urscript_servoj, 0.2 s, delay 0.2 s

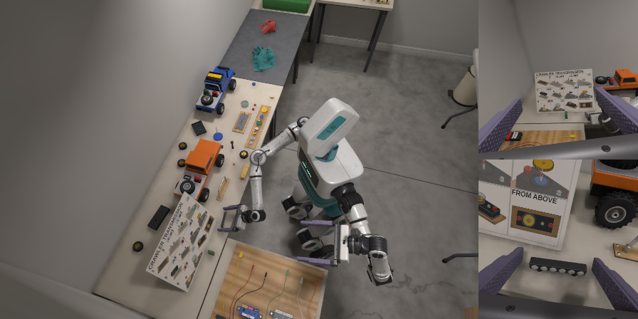R joints 81 -9 -115 64 -139 87 119, 621 -26 821, 70 -42 -58, -52 -86 0, 120. L joints 14 76 59 117 -68 87 6, 364 366 1307, 82 -48 -30, -50 -86 1, 128. Torso joints 329. Base. Camera 634 659 2441, -12 -54 -84, -95 32 -7
servoj([1.4138, -0.1628, -2.0143, 1.1083, -2.4347, 1.5202, 2.0820]) # right
rq_move(15) # right
servoj([0.2373, 1.3258, 1.0310, 2.0360, -1.1904, 1.5244, 0.1034]) # left
rq_move(0) # left
set_torso([0.329])
set_base([0.000, 0.000, 0.0000])

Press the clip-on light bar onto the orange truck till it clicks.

servoj([1.4160, -0.1561, -2.0174, 1.1224, -2.4403, 1.5172, 2.0856]) # right
rq_move(95) # right
